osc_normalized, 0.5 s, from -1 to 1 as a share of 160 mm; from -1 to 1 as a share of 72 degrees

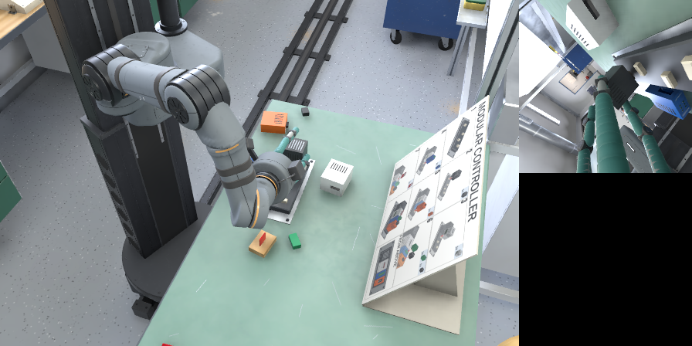R 421 139 98, -39 86 -33, 14 -30 -94, 67. Camera 981 -504 934, -49 47 -74, 71 71 -3

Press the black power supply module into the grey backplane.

[0.002, 0.000, -0.065, -0.003, -0.010, 0.000, 0.56]
